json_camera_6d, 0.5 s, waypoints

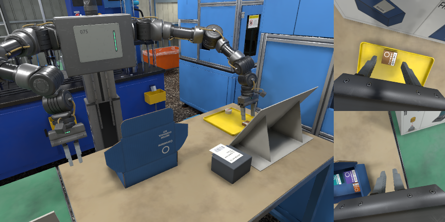R -315 172 763, 20 97 16, -86 25 -45, 19. L 451 28 1226, 14 95 29, -84 27 -48, 67. Base. Camera 633, -4 -90 -43
{"right": {"position": [-0.315, 0.172, 0.763], "rotation": [0.477, 0.051, -0.877, -0.856, 0.254, -0.451], "gripper": 0.019}, "left": {"position": [0.451, 0.028, 1.226], "rotation": [0.528, 0.182, -0.829, -0.838, 0.267, -0.475], "gripper": 0.067}, "base": [0.000, 0.000, 0.000]}

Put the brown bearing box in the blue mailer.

{"right": {"position": [-0.315, 0.172, 0.763], "rotation": [0.477, 0.051, -0.877, -0.856, 0.254, -0.451], "gripper": 0.019}, "left": {"position": [0.454, 0.064, 1.242], "rotation": [0.521, 0.180, -0.834, -0.843, 0.258, -0.472], "gripper": 0.031}, "base": [0.000, 0.000, 0.000]}
